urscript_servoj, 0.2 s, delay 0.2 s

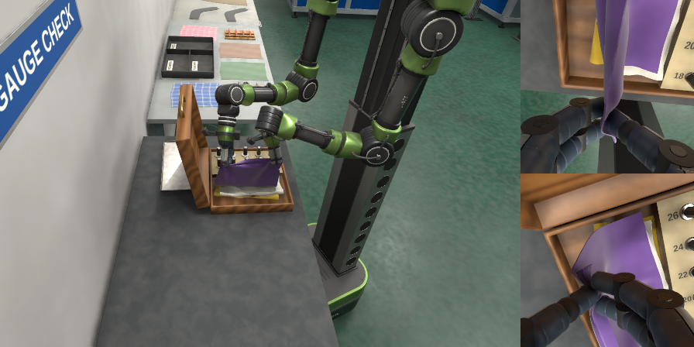R joints -11 0 106 28 -79 135, 487 -89 184, -2 -1 -100, -54 -84 2, 0, tips 0 -16 143, 12 -4 145, -12 -4 145. L joints -31 -1 107 44 -106 118, 324 -20 189, -24 8 -97, -35 -94 1, 0, tips 0 5 146, 12 -4 147, -12 -7 148. Torso joints 841. Base. Camera 897 823 1015, -39 -64 -66, -88 46 7
servoj([-0.1982, 0.0043, 1.8541, 0.4863, -1.3752, 2.3628]) # right
rq_move(255) # right
set_thumb([0.000, -0.016, 0.143]) # right
set_index([0.012, -0.004, 0.145]) # right
set_middle([-0.012, -0.004, 0.145]) # right
servoj([-0.5395, -0.0149, 1.8653, 0.7761, -1.8419, 2.0636]) # left
rq_move(255) # left
set_thumb([0.000, 0.005, 0.146]) # left
set_index([0.012, -0.004, 0.147]) # left
set_middle([-0.012, -0.007, 0.148]) # left
set_torso([0.841])
set_base([0.000, 0.000, 0.0000])

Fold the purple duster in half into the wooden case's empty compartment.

servoj([-0.2338, 0.0192, 1.7776, 0.4769, -1.3024, 2.3645]) # right
set_thumb([0.000, -0.001, 0.137]) # right
set_index([0.012, -0.016, 0.138]) # right
set_middle([-0.012, -0.016, 0.138]) # right
servoj([-0.5038, -0.0309, 1.8190, 0.7653, -1.8208, 1.9927]) # left
rq_move(254) # left
set_thumb([0.000, -0.018, 0.133]) # left
set_index([0.012, 0.013, 0.138]) # left
set_middle([-0.012, 0.013, 0.138]) # left
set_base([0.000, 0.000, 0.0001])
